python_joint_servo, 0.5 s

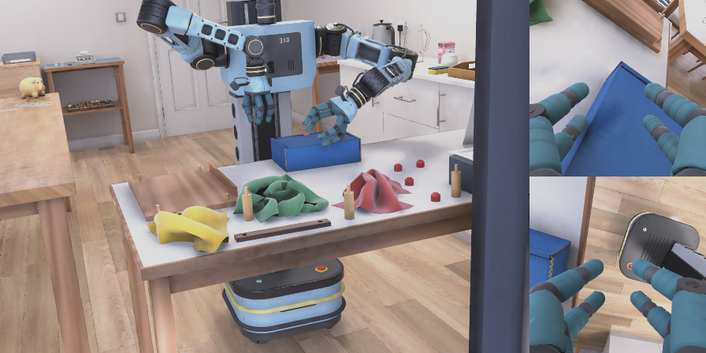R joints 132 41 -123 140 -71 66 68, 298 -116 119, 0 1 -100, -95 -30 0, 26, tips 19 -21 131, 19 21 132, -19 21 131, -19 -22 131. L joints 69 37 -77 87 -60 51 -117, 521 -11 105, 1 -84 -54, -84 -30 46, 52, tips 19 33 131, 19 -35 131, -19 -40 131, -19 35 131. Torso joints 590. Base. Camera 2155 -608 491, -93 25 -28, 28 96 -7
right.servo_j([2.299, 0.710, -2.138, 2.435, -1.237, 1.146, 1.192])
right.gripper.move(0.026)
right.move_thumb(0.019, -0.021, 0.131)
right.move_index(0.019, 0.021, 0.132)
right.move_middle(-0.019, 0.021, 0.131)
right.move_ring(-0.019, -0.022, 0.131)
left.servo_j([1.197, 0.650, -1.336, 1.511, -1.055, 0.882, -2.039])
left.gripper.move(0.052)
left.move_thumb(0.019, 0.033, 0.131)
left.move_index(0.019, -0.035, 0.131)
left.move_middle(-0.019, -0.040, 0.131)
left.move_ring(-0.019, 0.035, 0.131)
torso.move(0.590)
base.move(0.000, 0.000, 0.000)

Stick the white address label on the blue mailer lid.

right.servo_j([2.309, 0.746, -2.139, 2.408, -1.218, 1.178, 1.135])
right.move_middle(-0.019, 0.021, 0.132)
right.move_ring(-0.019, -0.021, 0.131)
left.servo_j([1.500, 0.734, -1.500, 1.544, -1.062, 1.065, -1.073])
left.gripper.move(0.026)
left.move_thumb(0.019, 0.021, 0.130)
left.move_index(0.019, -0.022, 0.131)
left.move_middle(-0.019, -0.041, 0.131)
left.move_ring(-0.019, 0.021, 0.131)
